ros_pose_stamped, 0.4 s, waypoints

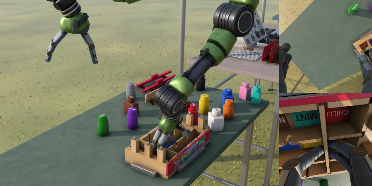R 450 48 833, 29 -5 -96, 43 90 9, 2, tips 0 -9 145, 12 10 146, -12 10 146. L 737 89 1164, 17 -3 -99, -92 -36 -15, 126, tips 0 75 145, 12 -74 147, -12 -74 147. Base. Camera 310 1200 1529, 17 -91 -39, -98 -18 -1
right_pose: {position: {x: 0.4501, y: 0.0483, z: 0.8330}, orientation: {x: 0.224, y: 0.963, z: 0.011, w: 0.148}}
right_gripper: {position: 0.0021}
right_thumb: {thumb_x: 0.0000, thumb_y: -0.0091, thumb_z: 0.1449}
right_index: {index_x: 0.0115, index_y: 0.0100, index_z: 0.1462}
right_middle: {middle_x: -0.0115, middle_y: 0.0102, middle_z: 0.1464}
left_pose: {position: {x: 0.7367, y: 0.0893, z: 1.1639}, orientation: {x: -0.820, y: 0.566, z: -0.077, w: 0.038}}
left_gripper: {position: 0.1261}
left_thumb: {thumb_x: 0.0000, thumb_y: 0.0752, thumb_z: 0.1454}
left_index: {index_x: 0.0115, index_y: -0.0741, index_z: 0.1465}
left_middle: {middle_x: -0.0115, middle_y: -0.0741, middle_z: 0.1465}
base: {forward: 0.0000, left: 0.0000, turn_left: 0.000}

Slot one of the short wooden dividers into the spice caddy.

right_pose: {position: {x: 0.4513, y: 0.0381, z: 0.8608}, orientation: {x: 0.212, y: 0.967, z: 0.013, w: 0.143}}
right_gripper: {position: 0.0143}
right_thumb: {thumb_x: 0.0000, thumb_y: -0.0167, thumb_z: 0.1450}
right_index: {index_x: 0.0115, index_y: 0.0167, index_z: 0.1463}
right_middle: {middle_x: -0.0115, middle_y: 0.0151, middle_z: 0.1466}
left_pose: {position: {x: 0.7367, y: 0.0892, z: 1.1638}, orientation: {x: -0.820, y: 0.566, z: -0.076, w: 0.038}}
